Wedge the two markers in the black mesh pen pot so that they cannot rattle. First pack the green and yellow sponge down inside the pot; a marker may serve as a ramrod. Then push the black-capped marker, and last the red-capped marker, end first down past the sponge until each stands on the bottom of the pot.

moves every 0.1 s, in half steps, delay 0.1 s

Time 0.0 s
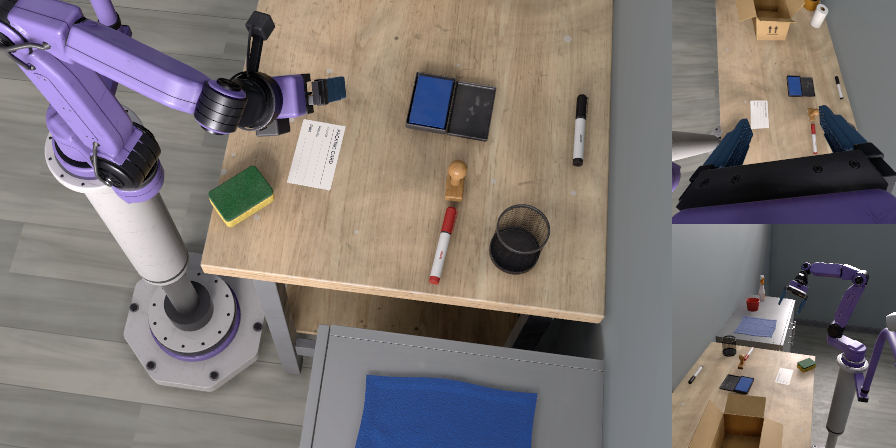C567 R481752408536575555593467485094e400708407

hold
R499504502499496502500
R496510502497492503500
R493522505493484505500
R488536508488474508500
R483546512486462511500
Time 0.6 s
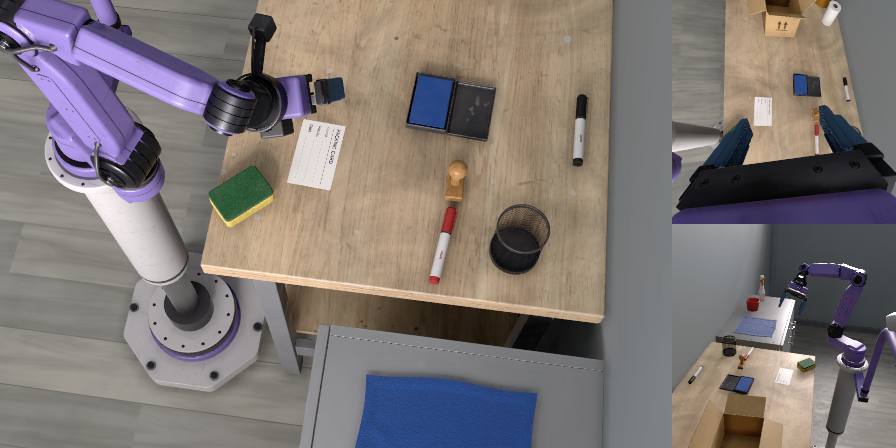C567 R479757409526579555595470499094e403708405

R480554512484454513500
R480558512484452513500
R480558512486450514500
R480556512486446514500
R480556509487446513500
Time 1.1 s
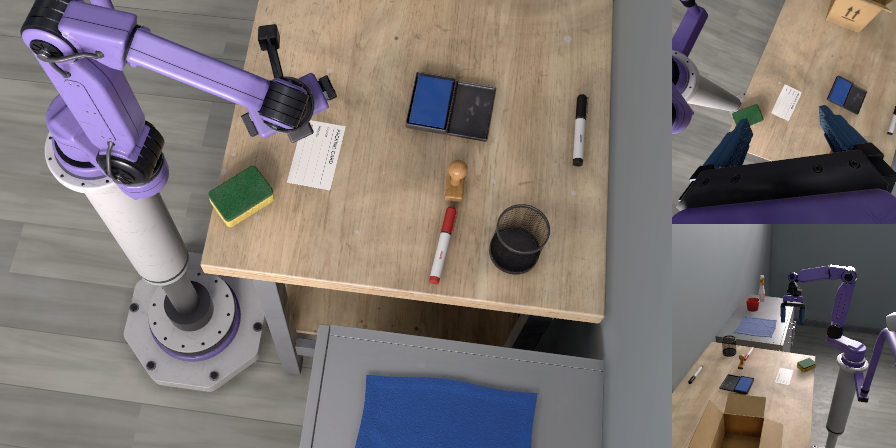C567 R474772412490588547587486547094e416707402

R481556508489446514500
R481554508490444515500
R481554508492442517500
R481554508493442515500
R482554506495442516500
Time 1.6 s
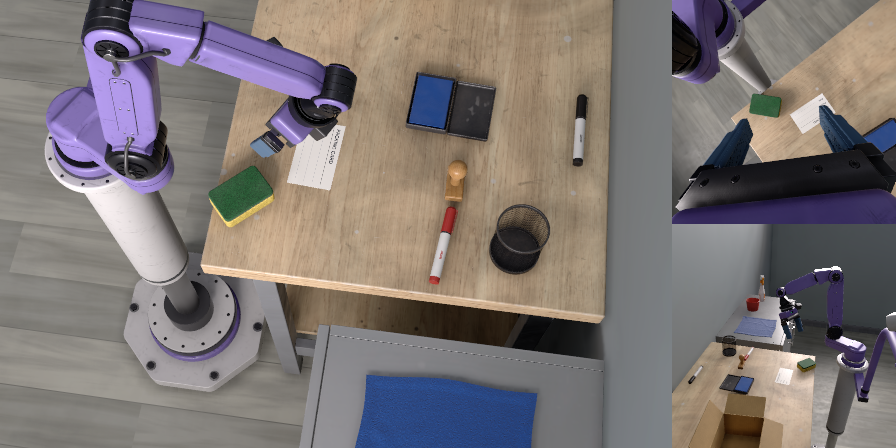C567 R468788415457587524550502586094e433708404

R482554506495442516500
R485552506496442517500
R485552506496440520500
R486552504498440522500
R486550504500442523500
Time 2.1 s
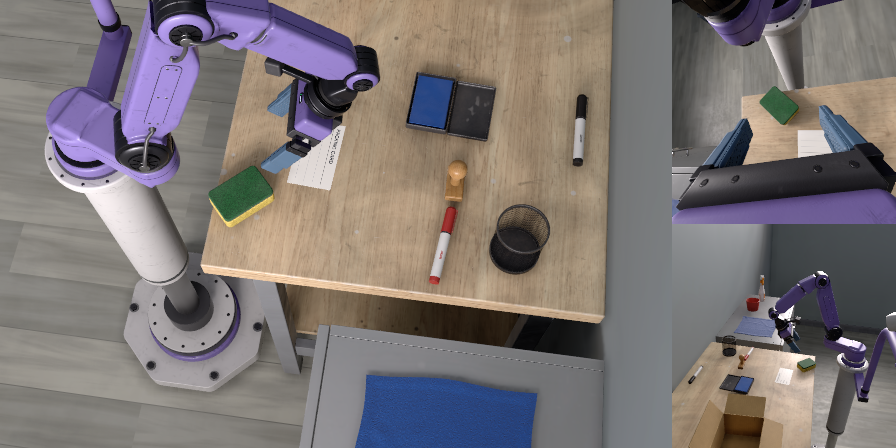C567 R463804416436575486488508599094e451714413

R489548504501444521500
R491544505501448521500
R492538504499456520500
R496530502500464516500
R497520503501476511500
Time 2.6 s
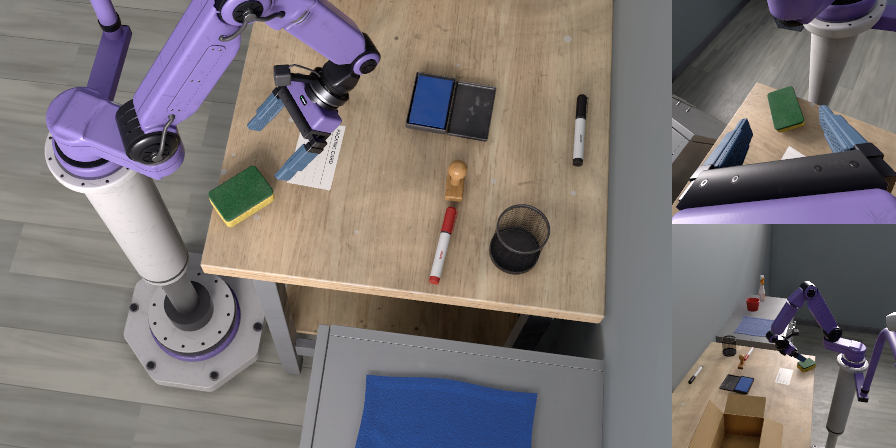C567 R461814417434564459449502586094e464722427

R499512502501486506500
R499506502500494503500
hold
hold
R498502499
R494510495500500500500
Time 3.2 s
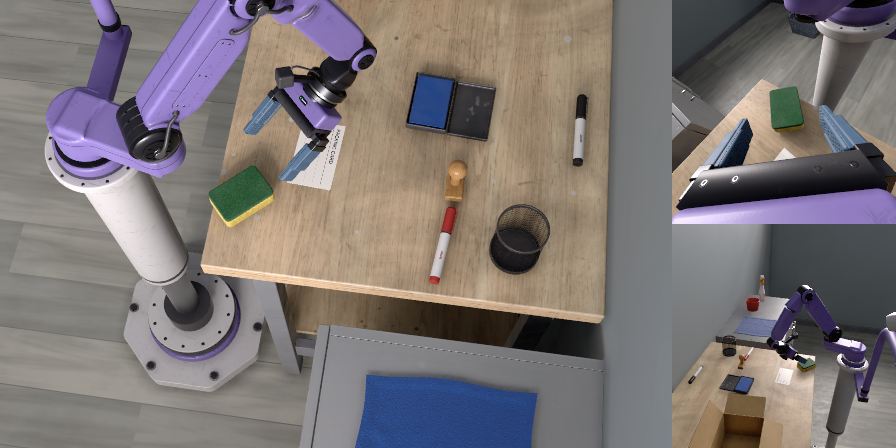C567 R461816418435562455443500582094e465724429

R488522490
R477542484
R468556479500498500500
R469556481
R477550484
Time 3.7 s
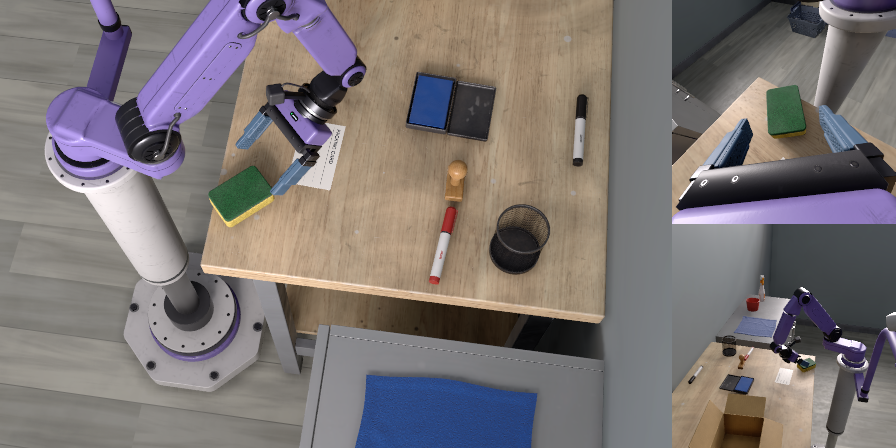C567 R454828413435561454442500582094e470729430

R485540490
R492532494e510522500
R495522496
R498512499
R500504500
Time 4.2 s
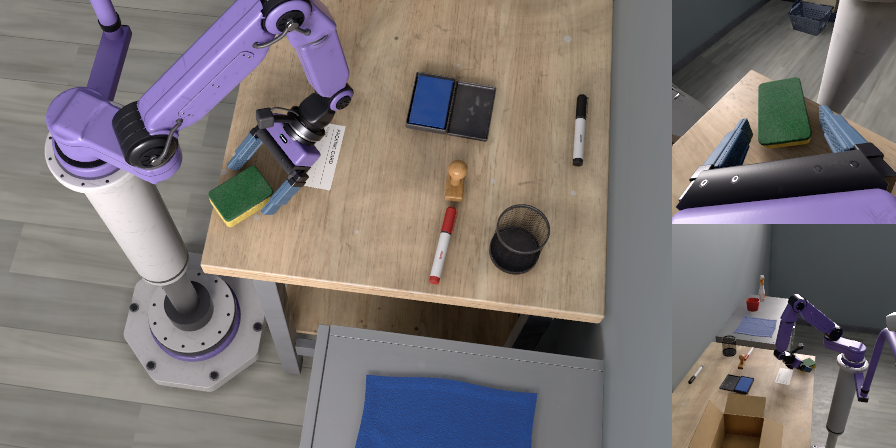C567 R452835411435561454442500582094e474735431

hold
R500500500500500500460
R500500500500500500460
R500500500500500500460
hold
R500500500500500500479
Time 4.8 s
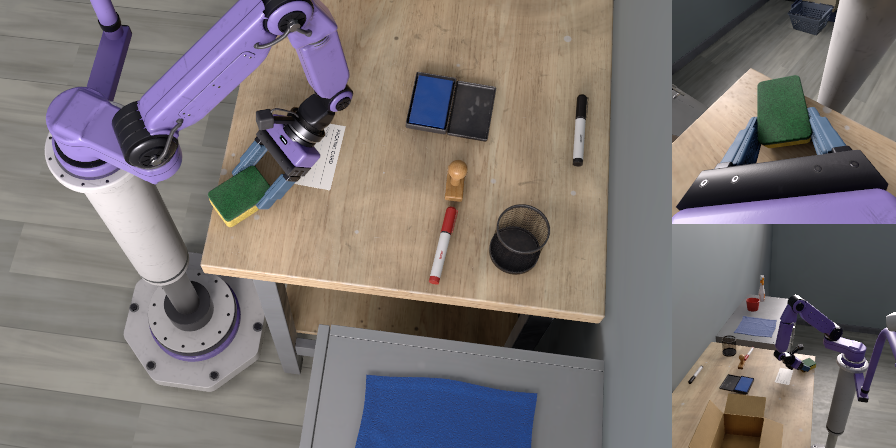C567 R452836411436561454442500582056e474735431

hold
hold
hold
R504492498501502496500
R514480496501504493500
R530462491501508483500
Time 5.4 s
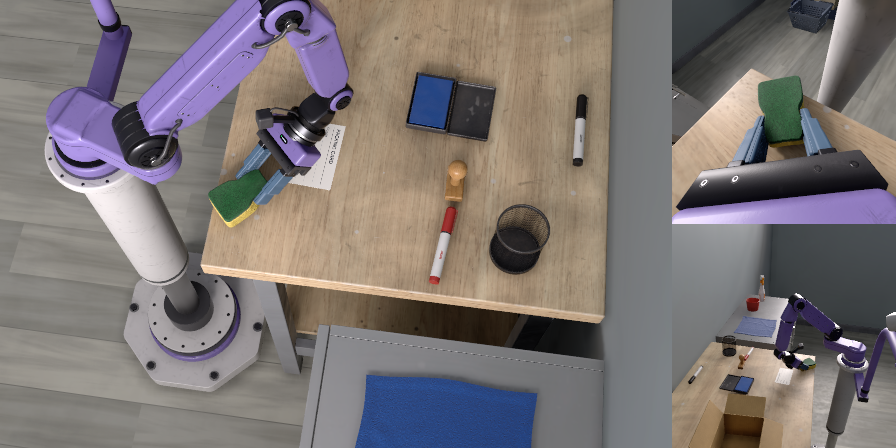C567 R453834411437563456444501583046e472733429

R545448485500512472500
R560442477500518462500
R575442468500524456500
R585446461501526452500
R590454455500528449500
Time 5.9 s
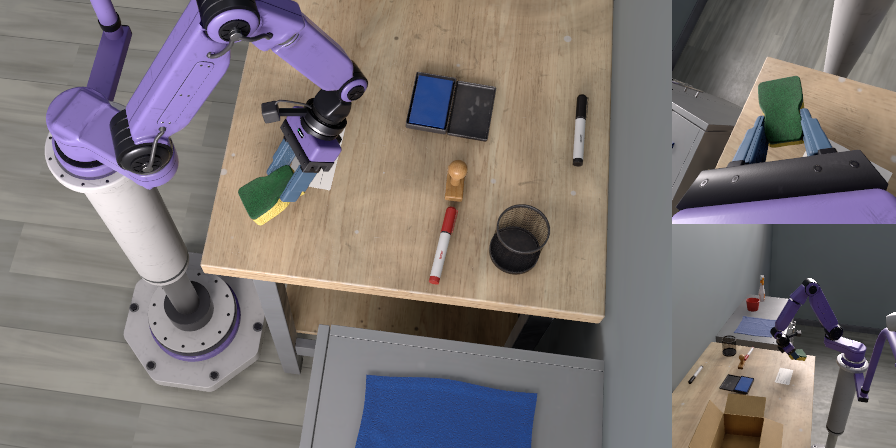C567 R474817402461586467468520592046e456717414

R595460453500530449500
R597464453501530452500
R599464454502530450500
R602464456500530449500
R605462459502532450500
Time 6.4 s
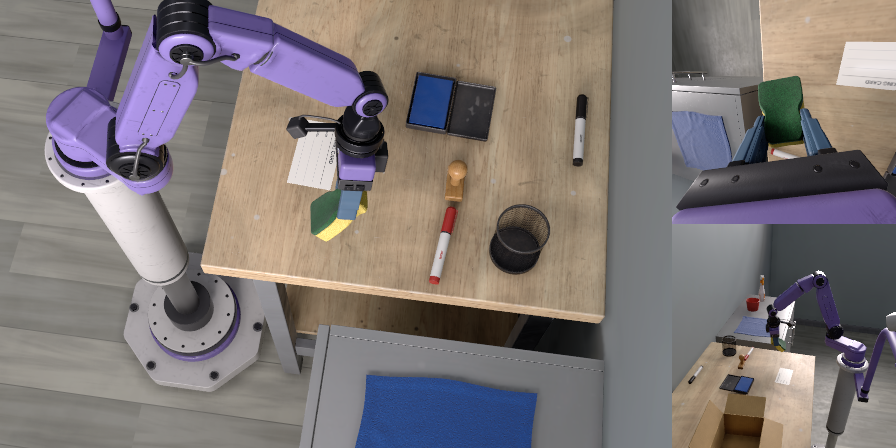C567 R499808390493596474504526596046e448713404

R605462462502532450500
R605462462502530450500
R604462463503528451500
R600464465503528451500
R592466469502526456500
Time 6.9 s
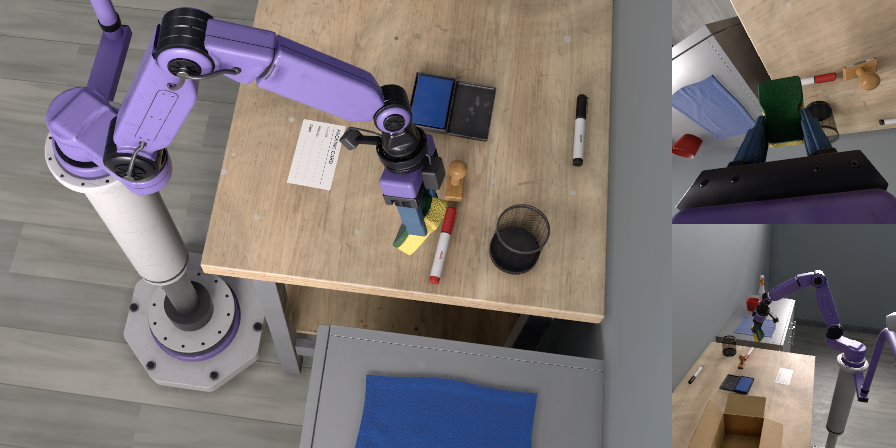C567 R527797379530591473542513590046e450714400

R574470475503520464500
R558478482503514471500e513510490
R537486489501510483500
R519492495500506490500
hold
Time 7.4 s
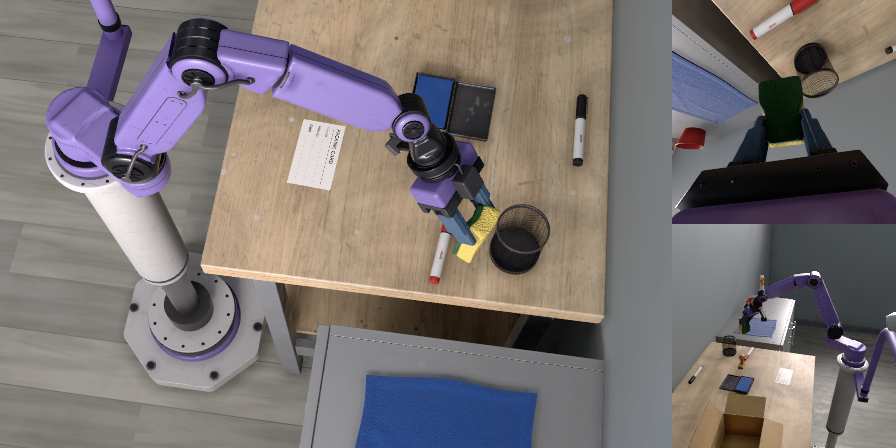C567 R541791374547583469555500583046e453716399

R501500498
R500500500
R500500500
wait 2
R509502505
R520504511498500499500
R535504520496500499500
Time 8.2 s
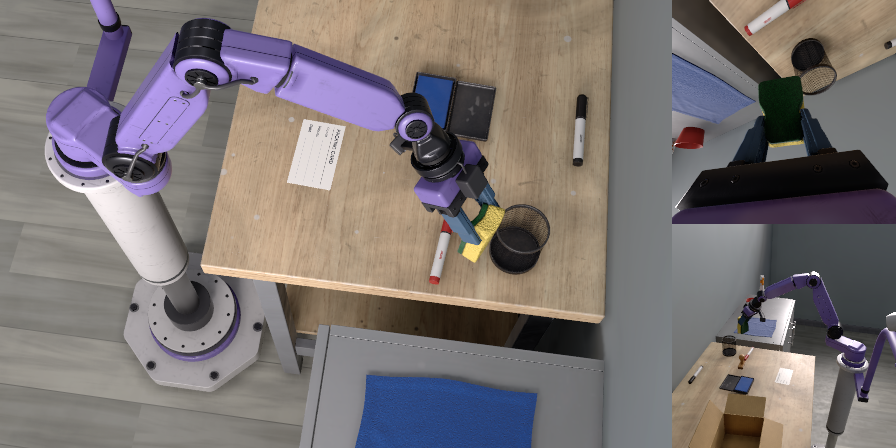C567 R543791375547582469555500583046e455717399

R550506527494500498500
R559508532494500498500
R559510529494500498500
R550516527
R538524520497500497500
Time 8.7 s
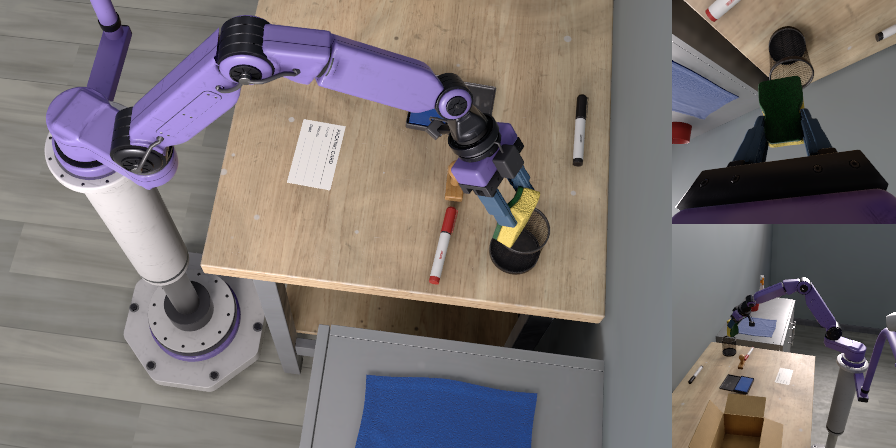C567 R558794383548580465555503583046e468724405

R521532512497500497500
R509540505
R502544501
R500544500
R500544500
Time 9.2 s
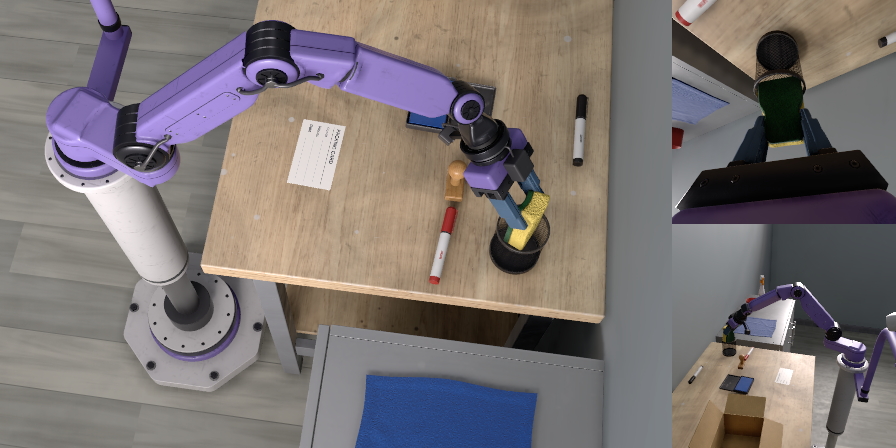C567 R561805385549579464555504583046e473729406

R500540500
R500528500
R500516500500500500530
R499508502
hold
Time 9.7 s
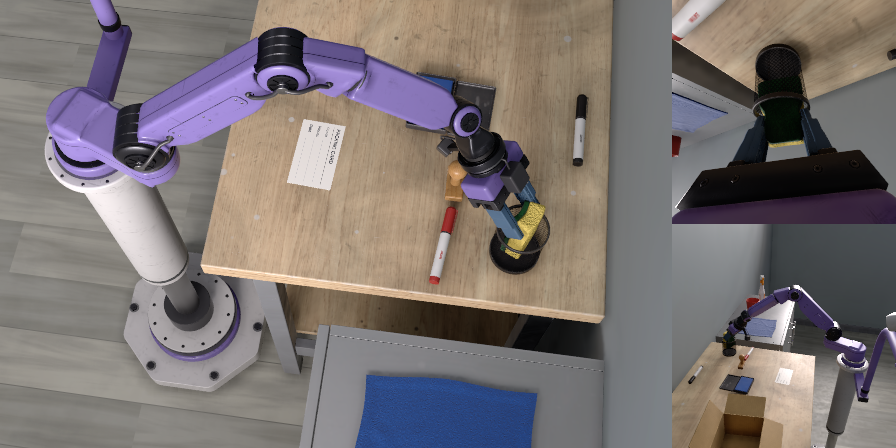C567 R561812385549579464555504583060e475732406

R500500500
hold
hold
hold
hold
R500500500500500500460
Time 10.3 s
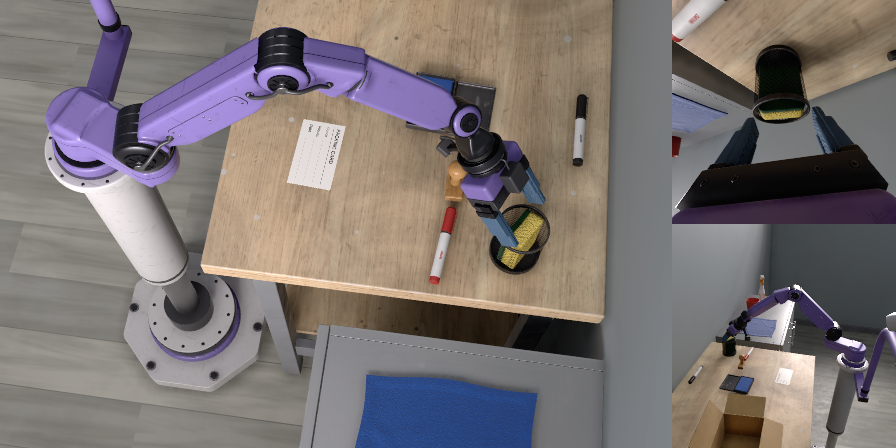C567 R561812385549579464555504583076e475732406

R500500500500500500460
R500500500500500500460
R500500500500500500466
hold
hold
hold
